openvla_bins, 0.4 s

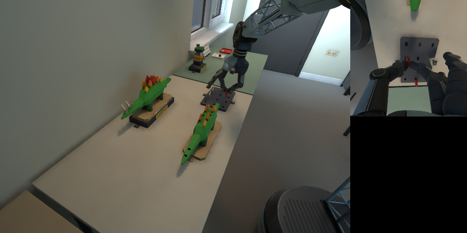R 274 -144 958, -10 76 64, -88 -37 30, 0, tips 0 -11 175, 30 95 176, 0 10 177, -30 95 175. Base. Camera 569, 2 -79 -61

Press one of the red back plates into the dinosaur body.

84 125 66 130 126 128 0 128 128 128 128 128 128 128 128 128 128 128 128 128 128 128
